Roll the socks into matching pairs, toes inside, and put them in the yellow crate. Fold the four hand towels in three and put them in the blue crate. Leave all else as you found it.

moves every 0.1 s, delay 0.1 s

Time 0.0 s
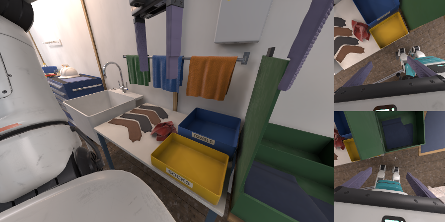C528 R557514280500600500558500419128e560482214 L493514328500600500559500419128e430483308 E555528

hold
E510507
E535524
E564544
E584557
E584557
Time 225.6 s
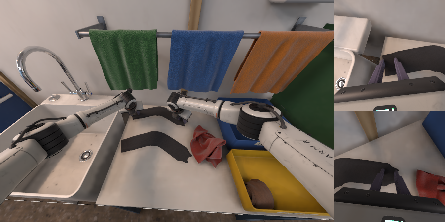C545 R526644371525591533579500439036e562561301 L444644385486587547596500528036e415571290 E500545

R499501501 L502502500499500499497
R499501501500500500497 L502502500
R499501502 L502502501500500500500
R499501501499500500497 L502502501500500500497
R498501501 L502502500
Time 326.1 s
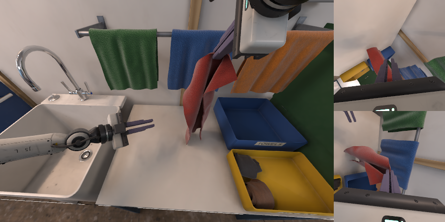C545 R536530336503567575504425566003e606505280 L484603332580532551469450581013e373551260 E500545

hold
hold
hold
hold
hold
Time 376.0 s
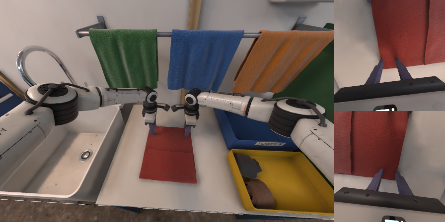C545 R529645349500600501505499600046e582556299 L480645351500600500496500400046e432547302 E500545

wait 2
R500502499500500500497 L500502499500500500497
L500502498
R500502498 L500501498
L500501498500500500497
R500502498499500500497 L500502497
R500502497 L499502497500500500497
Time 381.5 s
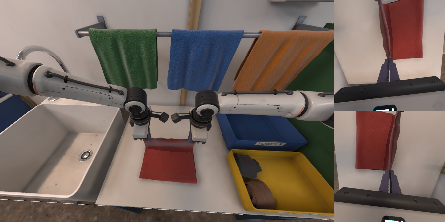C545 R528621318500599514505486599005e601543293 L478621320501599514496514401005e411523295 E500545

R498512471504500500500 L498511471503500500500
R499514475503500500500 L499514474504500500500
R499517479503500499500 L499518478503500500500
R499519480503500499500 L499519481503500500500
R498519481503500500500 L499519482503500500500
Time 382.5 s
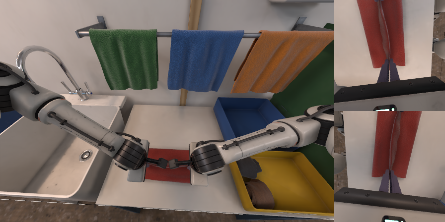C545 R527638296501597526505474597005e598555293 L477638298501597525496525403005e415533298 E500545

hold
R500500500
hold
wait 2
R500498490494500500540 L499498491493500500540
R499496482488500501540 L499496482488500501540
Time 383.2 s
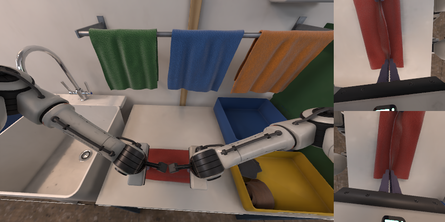C545 R527640295501597526505474596005e598557292 L477639297501597526496526403005e415535298 E500545

R499497487491500501540 L500496487492500500540
R500499496496500500531 L500499495496500500540
R499499496497500500500 L499500496497500500540
R499499493497500500500 L500499493496500500524
R500499491496500500500 L500499491496500500500
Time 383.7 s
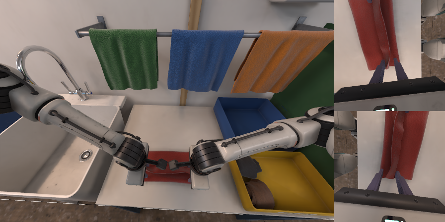C545 R527639289501599513505487599045e599556292 L477638291501599513496513401043e414533297 E500545

R500499491495500501500 L500499492496500500500
R499499491495500501500 L499499491495500500500e501498499
R499498492496500500500 L499498492495500501500e500496500
R500491496497500500500 L500491495e499491500
R500483499497500500500 L501483499498500500500
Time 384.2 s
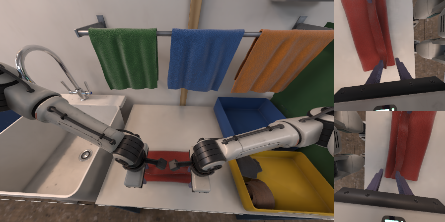C545 R526637284500600504505496600046e599555292 L477637286500600504496504400046e413531297 E500545

R500480501 L500480500497500500500
R500482501498500500500 L499481501
R500488501 L500488501499500500500
hold
hold
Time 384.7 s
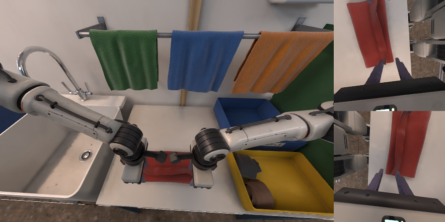C545 R526630284500600501505499600046e601551292 L477629286500600500496500400046e411526295 E500545

hold
R486501516496499500508 L487491514
R472500533493499500500 L474481529
R466499539492500500500 L468478534
R468501538492501501500 L470479532
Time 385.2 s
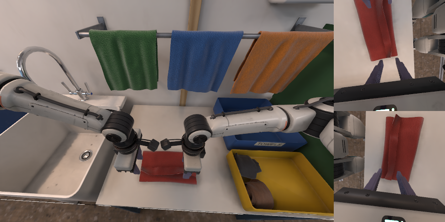C545 R518630293500600493504507600054e595551295 L469624294500600500496500400046e404523291 E500545

R473507533493500501500 L474481531504500500500
R478513529494500501500 L478484530508500500500
R481516528495500501500 L479486529509500500500e485492484
R483515526495500501500 L481488527508500500500
R490509516 L488492516505500501500
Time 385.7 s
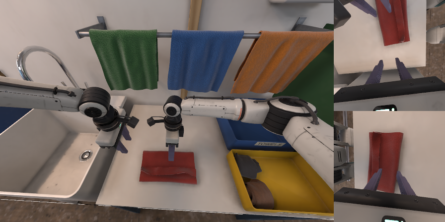C545 R505635311499598479504521598054e577555300 L456614311501599511496511401046e390519280 E500545

R497503505
L500500500501500500500
hold
hold
hold
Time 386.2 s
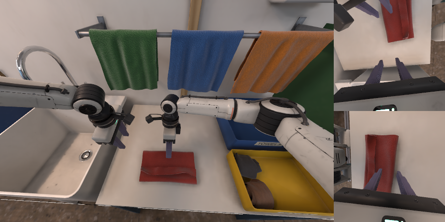C545 R503636313499598478504522597054e573557301 L454612314501599514496514401046e388518278 E500545

hold
hold
R500500501
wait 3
R500512497502500500500e500501500
R500522495505500500500
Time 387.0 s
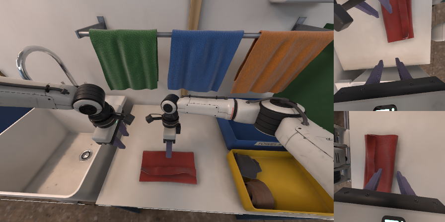C545 R503636313499598478504522597054e573557301 L454613314501599514496514401046e388518278 E500545

R500518496504500500500
R500510498
R499506498
R500505498
R500503499
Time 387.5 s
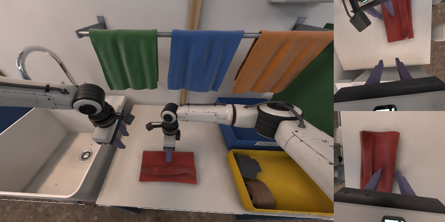C545 R503644312499599483504517598054e573559300 L454612314501599514496514401046e388518278 E500545

hold
R500501500
hold
R500501500500500500496
R500501499
R500500498500500500496
R500500498500500500496
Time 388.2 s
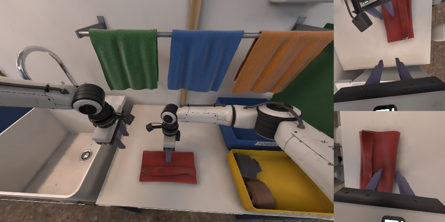C545 R503644311499598483504517598050e573560300 L454612314501599514496514401046e388518278 E500545

R500500498
R500500498500500500496
hold
R500500499500500500496
R500500498
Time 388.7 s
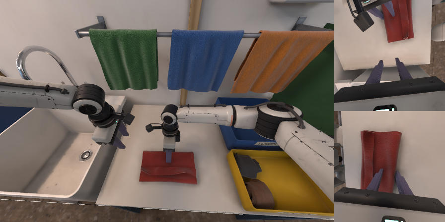C545 R503644310499598483504517598046e573560300 L454612314501599514496514401046e388518278 E500545

R500501498500500500496
R500501498
R500500498500500500496
R500500498
R500500498500500500496
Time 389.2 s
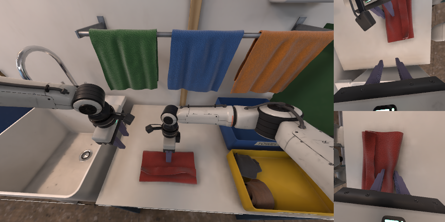C545 R503644309499598483504517598034e574560300 L454612314501599514496514401046e388518278 E500545

hold
R500501498500500500496
R500500498
R500500498500500499496
hold
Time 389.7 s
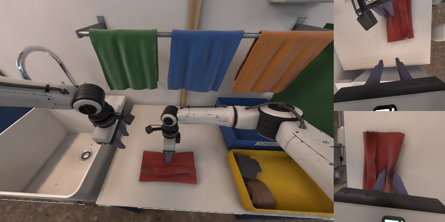C545 R503644308499598483504517598023e574560300 L454612314501599514496514401046e388518278 E500545

R500501498500500500496
R500500498
R500500498500500500496
R500500498
R500501497500500500496
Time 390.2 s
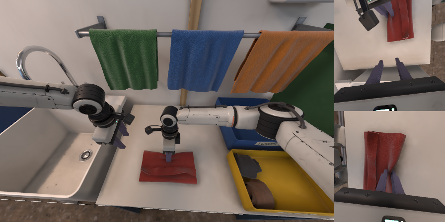C545 R503644308499599483504517598016e574559300 L454612314501599514496514401046e388518278 E500545

hold
R500501498500500500496
R500501497
R501502498499500500497
R501502499
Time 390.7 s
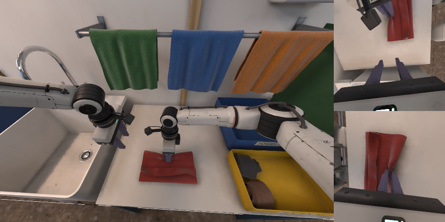C545 R502643307499599483504517599009e574559300 L454612314501599514496514401046e388518278 E500545

hold
hold
R501503500500500499497
hold
hold
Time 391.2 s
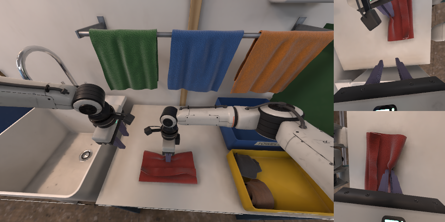C545 R502643306499598483504517598008e574559300 L454612314501599514496514401046e388518278 E500545

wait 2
R502491499501501500500
R502479498502501500500
R500473498503500500500
R500471496
R501469496503500499500e504480503
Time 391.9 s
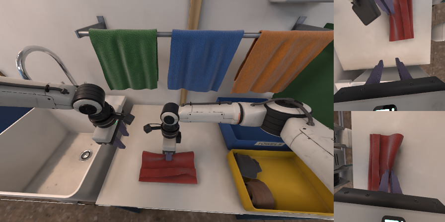C545 R503635305499599486505514599008e576556300 L454612314501599514496514401046e388518278 E500545

R502468496504500499500e504478503
R502467495504500500500
R502466496504500500500
R503465501504500499500
R504465506504500499500
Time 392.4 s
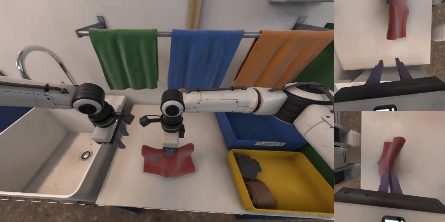C545 R504617303499600493504507600008e579545302 L454612314501599514496514401046e388518278 E500545

R505464508504500500500
R505467507504500500500
R503480504
hold
hold
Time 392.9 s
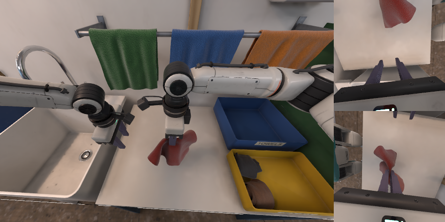C545 R506600306499600500505500600008e581535301 L454612314501599514496514401046e388518278 E500545

hold
hold
hold
R500500500501500500500
hold
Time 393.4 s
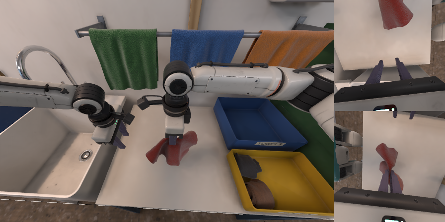C545 R506600306500600500505500600008e581535301 L454612314501599514496514401046e388518278 E500545

R500499501
hold
hold
hold
hold
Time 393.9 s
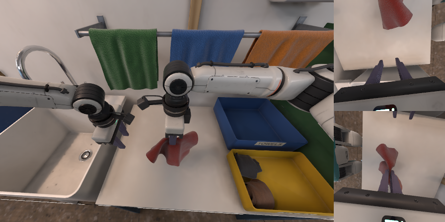C545 R506600306500600500505500600008e581535301 L454612314501599514496514401046e388518278 E500545

hold
hold
hold
hold
hold
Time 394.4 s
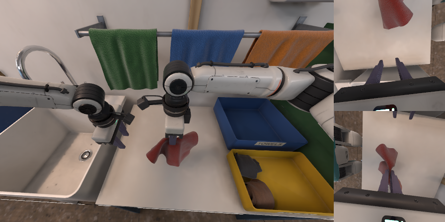C545 R506600306500600500505500600008e581535301 L454612314501599514496514401046e388518278 E500545

hold
hold
hold
hold
hold
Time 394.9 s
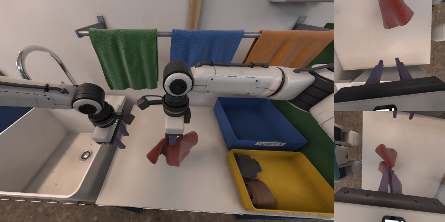C545 R506600306500600500504500600008e581535301 L454612314501599514496514401046e388518278 E500545

hold
hold
hold
hold
hold
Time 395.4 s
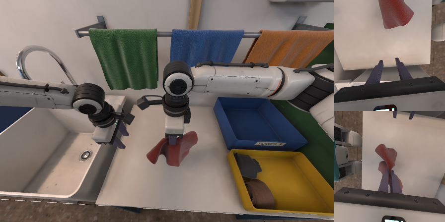C545 R506600306500600500504500600008e581535301 L454612314501599514496514401046e388518278 E500545

hold
hold
hold
hold
hold
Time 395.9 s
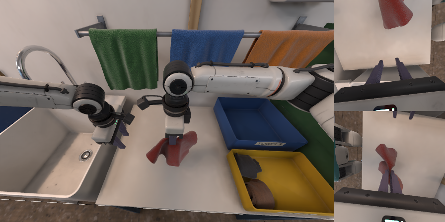C545 R506600306500600500505500600008e581535301 L454612314501599514496514401046e388518278 E500545

hold
hold
hold
hold
hold
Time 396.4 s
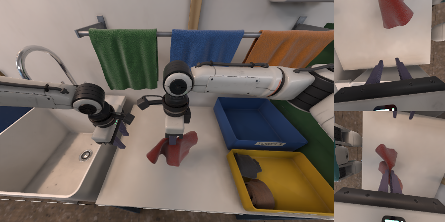C545 R506600306500600500505500600008e581535301 L454612314501599514496514401046e388518278 E500545

hold
R513490506505500500500e511490496
R527481513510500499500e525483491
R533477515512500499500e529484488
R532478515511500499500e530486486
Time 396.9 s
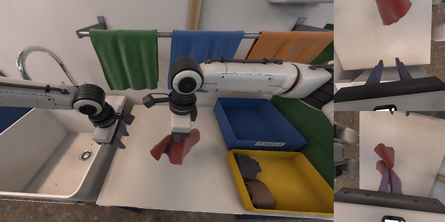C545 R512596309500600508505492600007e587532299 L454613314501599514496514401046e388518278 E500545

R531478515511500499500
R532478515511500499500
R532477515511501499500
R532478515511500499500
R534484515511500499500
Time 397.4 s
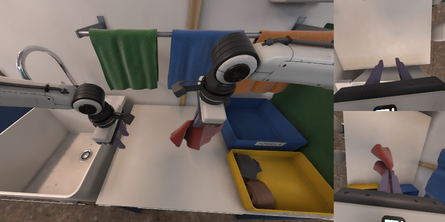C545 R530583318501596529505471596007e603526290 L454612314501599514496514401046e388518278 E500545

R537489514511500499500
R539491514510500499500
R539491515510500499500
R538491515510501499500
R538491515510501499500
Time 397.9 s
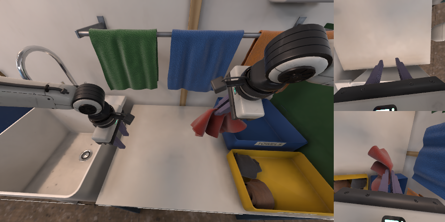C545 R550576326501588547504453588007e621528275 L454612314501599514496514401046e388518278 E500545

R539491514510500499500
R539491514511500499500
R539491515511500499500
R539492514510500499500
R540496510508500499500
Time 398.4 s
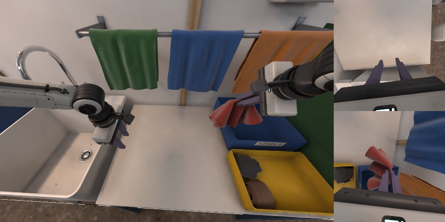C545 R572571335503577563504437577007e634533254 L454612314501599514496514401046e388518278 E500545

R542500506507500500500
R544501505507500500500
R544502504506501499500
R543503504506501499500
R543503505506500500500
